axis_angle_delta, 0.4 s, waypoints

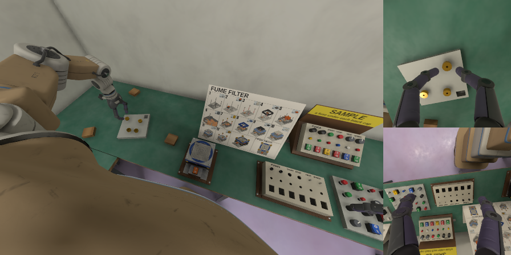R 271 -363 313, 0 0 -100, 0 100 0, 126, tips 0 -74 146, 0 74 147. L 332 630 64, 0 0 -100, 95 31 0, 34, tips 0 26 146, 0 -25 147. Base. Head 28 55. Camera 80 35 650, 50 27 -82, 47 -88 0

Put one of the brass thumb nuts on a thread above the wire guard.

right index: 0.0 0.0 0.0
left position: 0.1 -0.2 -1.7; gripper: 3.4; index: 0.0 0.0 0.0
base: 0.0 0.0 0.0
